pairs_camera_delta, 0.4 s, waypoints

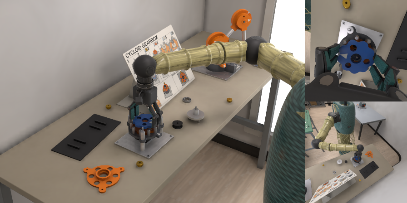R -29 70 1699, -1 86 52, -82 -30 48, 93. Base. Camera 1888, 1 -86 -51

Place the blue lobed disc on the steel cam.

position x=+0 y=+7 z=+3 rotation rx=+0.0 ry=+0.0 rz=+0.1 grip=-10 | base forward=+0 left=+0 turn_left=+0.0
